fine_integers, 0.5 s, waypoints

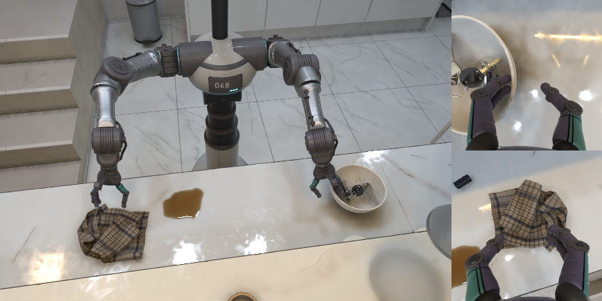R 495 -348 102, 45 -15 -88, -20 -98 6, 54, tips 0 -33 96, 8 32 97, -8 32 97. L 514 226 57, 33 23 -91, 4 -97 -23, 36, tips 0 23 96, 8 -24 97, -8 -24 97. Camera 968 -122 863, -62 9 -78, 14 99 0
49468,-34768,10224,29320,-2802,7179,5402,0,-3330,9581,760,3206,9667,-760,3198,9702,51420,22585,5730,-28645,-54,-5007,3568,0,2293,9581,760,-2381,9697,-760,-2429,9683

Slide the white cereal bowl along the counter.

49478,-34774,10219,29322,-2802,7179,5430,0,-3370,9656,760,3211,9662,-760,3222,9701,51564,19795,5665,-28653,-57,-5019,3253,0,2245,9609,760,-2161,9679,-760,-2005,9685
